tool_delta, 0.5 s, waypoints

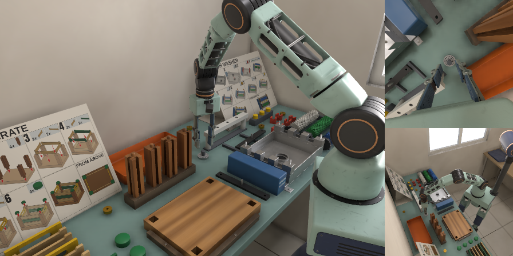R 45 581 1046, 0 100 0, -91 0 -42, 42. Base. Camera 654, 0 45 89, 100 0 0

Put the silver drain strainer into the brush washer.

R500503539
